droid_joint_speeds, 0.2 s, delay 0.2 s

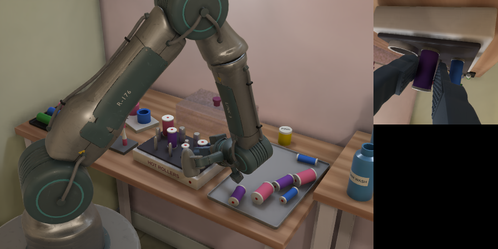R joints 30 38 126 74 63 -160, 478 -14 82, 34 80 -50, -91 40 3, 26. Torso joints 112. Base. Camera -367 -624 780, 68 53 -51, 60 -80 -2

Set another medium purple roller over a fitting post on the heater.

[-0.01, 0.01, 0.00, 0.01, 0.00, -0.01, 0.60, 0.000, 0.000, 0.000, 0.00]
